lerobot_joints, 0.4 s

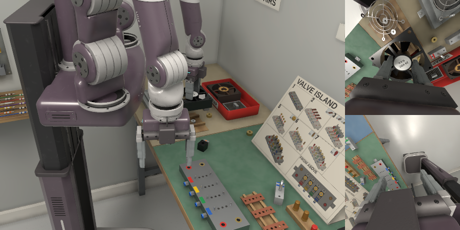R joints 45 4 17 140 1 18 41, 218 -344 300, 0 0 -100, -100 -6 0, 94. L joints 8 2 76 90 3 13 -39, 321 221 154, 1 -1 -100, 47 88 -1, 51. Torso joints 911. Base. Camera 216 -926 799, 2 84 -55, 100 -1 2
{"right_j1.pos": 44.8, "right_j2.pos": 3.8, "right_j3.pos": 17.4, "right_j4.pos": 140.1, "right_j5.pos": 0.6, "right_j6.pos": 18.5, "right_j7.pos": 40.9, "right_grip.pos": 100, "left_j1.pos": 7.7, "left_j2.pos": 1.7, "left_j3.pos": 75.8, "left_j4.pos": 89.7, "left_j5.pos": 3.1, "left_j6.pos": 12.5, "left_j7.pos": -38.6, "left_grip.pos": 54, "t1.pos": 911.4, "forward.pos": 0.0, "left.pos": 0.0, "turn_left.pos": 0.0}

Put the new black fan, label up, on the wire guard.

{"right_j1.pos": 44.8, "right_j2.pos": 3.8, "right_j3.pos": 17.5, "right_j4.pos": 140.2, "right_j5.pos": 0.5, "right_j6.pos": 18.3, "right_j7.pos": 41.0, "right_grip.pos": 100, "left_j1.pos": 31.6, "left_j2.pos": -1.9, "left_j3.pos": 77.0, "left_j4.pos": 96.6, "left_j5.pos": 1.3, "left_j6.pos": 8.3, "left_j7.pos": -59.7, "left_grip.pos": 44, "t1.pos": 911.5, "forward.pos": 0.1, "left.pos": 0.0, "turn_left.pos": 0.0}
